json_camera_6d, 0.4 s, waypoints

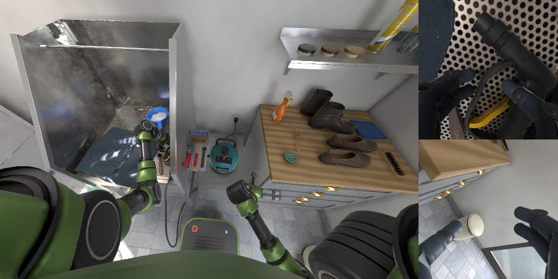R 304 260 674, 94 19 27, 30 -16 -94, 66, tips 0 -42 145, 12 41 146, -12 40 146. L -281 62 937, 0 57 82, 99 -13 9, 33, tips 0 25 146, 12 -24 146, -12 -25 147. Base. Head 5 55. Camera 1655, 0 -57 -82
{"right": {"position": [0.304, 0.260, 0.674], "rotation": [0.137, -0.968, 0.212, 0.305, -0.162, -0.938], "gripper": 0.066, "thumb": [0.000, -0.042, 0.145], "index": [0.012, 0.041, 0.146], "middle": [-0.012, 0.040, 0.146]}, "left": {"position": [-0.281, 0.062, 0.937], "rotation": [-0.159, -0.812, 0.562, 0.987, -0.133, 0.088], "gripper": 0.033, "thumb": [0.000, 0.025, 0.146], "index": [0.012, -0.024, 0.146], "middle": [-0.012, -0.025, 0.147]}, "base": [0.000, 0.000, 0.000], "head": [0.086, 0.959]}

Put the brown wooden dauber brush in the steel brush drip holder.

{"right": {"position": [0.304, 0.260, 0.674], "rotation": [0.137, -0.968, 0.211, 0.306, -0.162, -0.938], "gripper": 0.066, "thumb": [0.000, -0.042, 0.145], "index": [0.012, 0.041, 0.146], "middle": [-0.012, 0.041, 0.146]}, "left": {"position": [-0.301, 0.061, 0.904], "rotation": [-0.197, -0.806, 0.558, 0.980, -0.164, 0.110], "gripper": 0.033, "thumb": [0.000, 0.026, 0.146], "index": [0.012, -0.025, 0.146], "middle": [-0.012, -0.025, 0.146]}, "base": [0.000, 0.000, 0.000], "head": [0.085, 0.960]}
